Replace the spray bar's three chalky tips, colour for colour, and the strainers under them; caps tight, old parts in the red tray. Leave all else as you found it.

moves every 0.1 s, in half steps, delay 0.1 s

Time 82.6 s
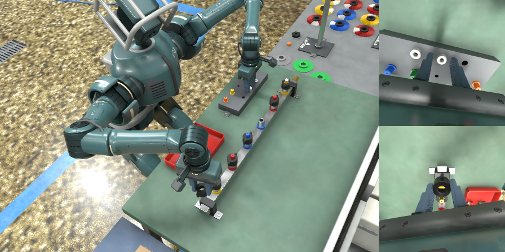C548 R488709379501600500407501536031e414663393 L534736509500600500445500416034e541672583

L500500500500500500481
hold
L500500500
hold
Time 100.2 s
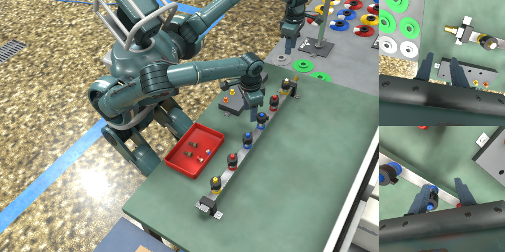C548 R529723462501600499473501596051e462651432 L574706526500600500445500416034e537669589

R520500535500464502500
R531500526500464502500
R539500513502464500500
R540500501502464500500
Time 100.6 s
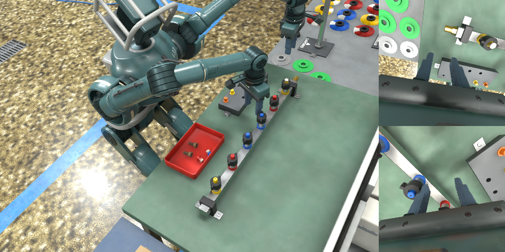C548 R534723469500600499447500585050e466654435 L574706526500600500445500416034e537669589

R535500480500468500500
R526500467500474498500
R512500453500486498500
R495500447
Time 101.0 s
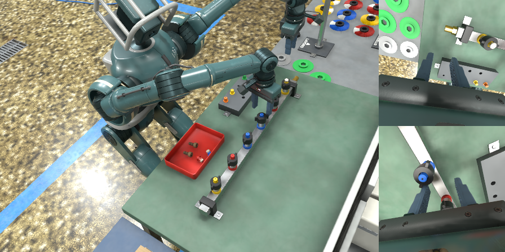C548 R541723464500600500430500571050e471660436 L574706526500600500445500416034e537669589

R474500450
R459500460
R448500479e460474467
R447500501e462472479
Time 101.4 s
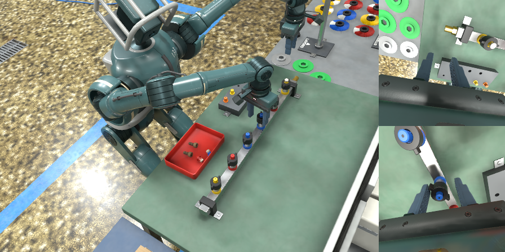C548 R534723454501600500430501571051e465658427 L574706526500600500445500416034e537669589

R459500525e478478495
R475500541
R497500552
R517500555
